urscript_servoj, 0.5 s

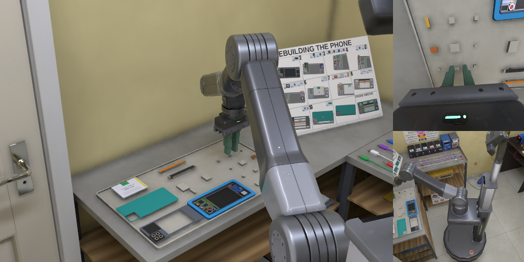R joints 5 65 50 0 65 -27, 725 -122 39, -1 0 -100, -37 93 0, 20. Torso joints 503. Base. Camera -556 429 866, 83 -28 -48, -32 -95 1
servoj([0.0850, 1.1286, 0.8812, 0.0018, 1.1348, -0.4665])
rq_move(209)
set_torso([0.503])
set_base([0.000, 0.000, 0.0000])

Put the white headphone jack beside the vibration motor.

servoj([0.0875, 1.1494, 0.8450, 0.0010, 1.1463, -0.4688])
set_base([0.000, 0.000, -0.0001])
